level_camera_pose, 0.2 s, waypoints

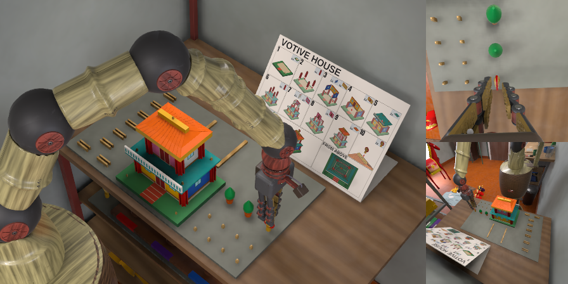R 143 1377 984, 0 100 0, 67 0 74, 20. Base. Camera 1461, 0 75 66, 100 0 0
R536844496500600500567500574020 B500500500

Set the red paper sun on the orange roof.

R535847496
